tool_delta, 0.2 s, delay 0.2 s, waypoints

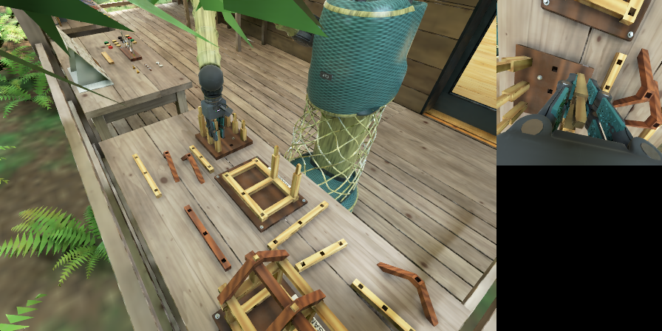R -128 633 852, 0 100 0, -81 0 -59, 19. Base. Camera 743, 0 69 72, 100 0 0

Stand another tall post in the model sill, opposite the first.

R500500480500500500491 B500500500
